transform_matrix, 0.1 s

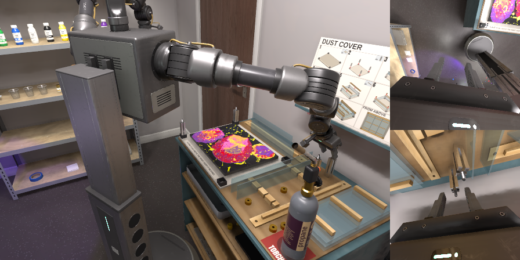R 510 -667 976, 43 -25 -87, 51 86 0, 46. L 451 301 1304, 0 0 -100, -60 -80 0, 50. Base. Camera -528 -733 1588, 70 53 -48, 58 -81 -3
right matrix: -0.749 0.505 0.429 0.510 0.438 0.863 -0.252 -0.667 -0.497 0.000 -0.868 0.976; gripper: 0.046
left matrix: 0.801 -0.598 0.000 0.451 -0.598 -0.801 0.001 0.301 -0.001 0.000 -1.000 1.304; gripper: 0.050
base: 0.000 0.000 0.000

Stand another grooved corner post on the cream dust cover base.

right matrix: -0.749 0.505 0.429 0.515 0.438 0.863 -0.252 -0.669 -0.497 0.000 -0.868 0.965
left matrix: 0.801 -0.598 0.000 0.451 -0.598 -0.801 0.000 0.301 -0.001 0.000 -1.000 1.304
